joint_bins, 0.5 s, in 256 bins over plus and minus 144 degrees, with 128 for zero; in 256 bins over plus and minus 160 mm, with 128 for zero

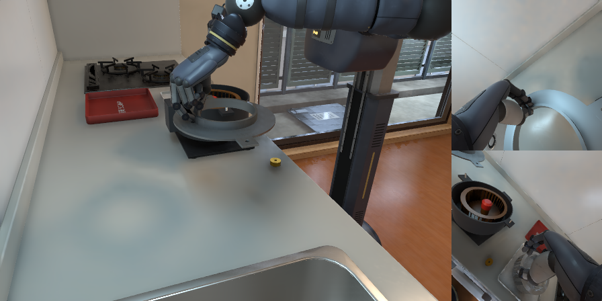R joints 119 50 -109 139 -112 70 -97, 417 -124 205, 0 0 -100, 98 22 0, 33, tips 15 23 124, 24 70 125, 7 71 126, -10 40 66, -22 39 60. L joints 104 59 -102 86 80 -60 32, 634 356 197, -5 -2 -100, -100 -1 5, 0, tips 16 -42 124, 24 -52 125, 6 -52 125, -10 -42 56, -22 -42 51. Torso joints 695. Base. Camera 785 979 454, -29 -83 -47, -95 32 2

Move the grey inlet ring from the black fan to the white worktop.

128 128 128 128 128 128 128 87 128 128 128 128 128 128 128 128 128 128 128 128 128 128 128 120 128 124 125 125 139 127 0 127 128 129 128 128 128 128 128 128 128 127 128 128 128 128 127 128 128 128
